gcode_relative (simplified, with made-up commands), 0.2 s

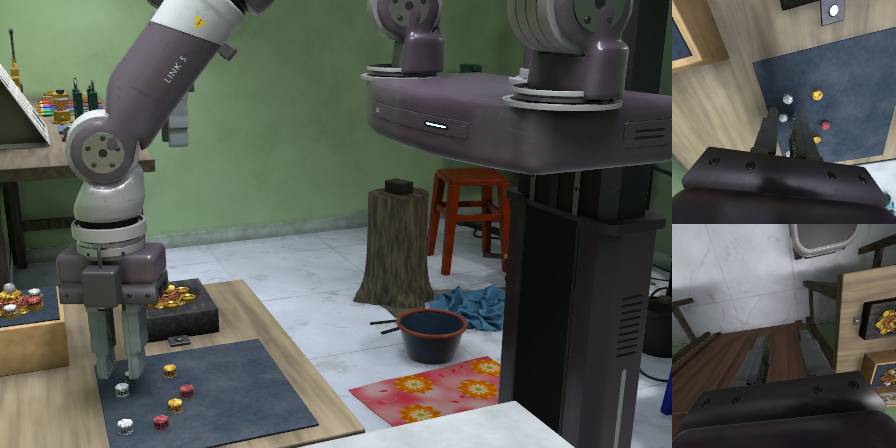R 400 -310 993, 1 0 -100, 0 100 0, 45. L 555 138 835, -1 0 -100, -91 42 1, 21. Base. Camera 632 869 1180, -38 -88 -27, -92 40 0

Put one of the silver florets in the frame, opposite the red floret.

T2 G91 G1 X0.4 Y-0.4 Z-8.1
